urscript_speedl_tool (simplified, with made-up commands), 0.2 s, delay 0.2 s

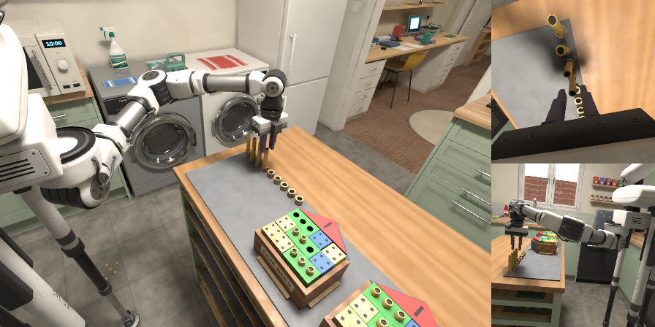R 92 492 696, 0 100 0, 84 0 54, 27. Base. Camera 606, 2 63 78, 100 -4 0

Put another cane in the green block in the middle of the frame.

speedl(in_tool([0.002, 0.000, 0.005, 0.00, 0.00, 0.00]), a=5)
rq_move(194)
set_base([0.000, 0.000, 0.00])
